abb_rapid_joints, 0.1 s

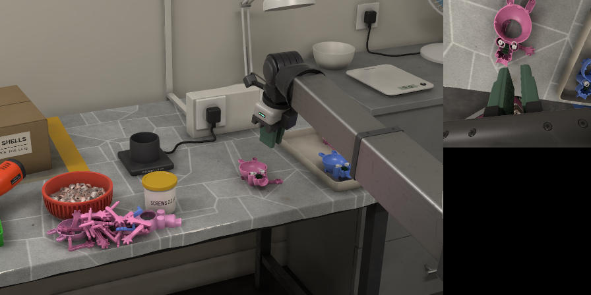R joints -44 96 239 226 0 -81 156, 693 731 129, 19 18 -96, 92 -38 11, 13. Camera -750 281 807, 84 33 -42, 37 -93 1
MoveAbsJ [-44.1,96.1,239.3,226.2,-0.1,-80.7,156.0], vmax, fine, tool0;
g_MoveTo 12.8;

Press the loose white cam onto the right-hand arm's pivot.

MoveAbsJ [-44.1,96.6,234.9,221.9,-0.1,-78.8,156.0], vmax, fine, tool0;
